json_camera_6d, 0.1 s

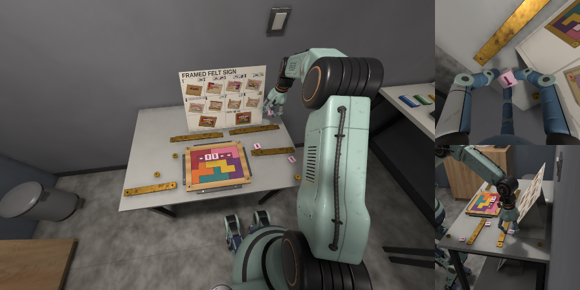R 295 -182 801, 0 52 85, -45 -76 47, 30, tips 0 -24 146, 18 11 145, -21 12 146. Base. Camera 657, 0 -53 -85
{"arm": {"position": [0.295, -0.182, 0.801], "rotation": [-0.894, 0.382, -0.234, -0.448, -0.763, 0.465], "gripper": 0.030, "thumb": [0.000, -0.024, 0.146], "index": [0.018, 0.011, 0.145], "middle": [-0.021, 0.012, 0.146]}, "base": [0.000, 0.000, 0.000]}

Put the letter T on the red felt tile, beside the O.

{"arm": {"position": [0.245, -0.153, 0.781], "rotation": [-0.882, 0.400, -0.250, -0.472, -0.749, 0.465], "gripper": 0.015, "thumb": [0.000, -0.019, 0.144], "index": [0.015, 0.009, 0.144], "middle": [-0.015, 0.007, 0.143]}, "base": [0.000, 0.000, 0.000]}
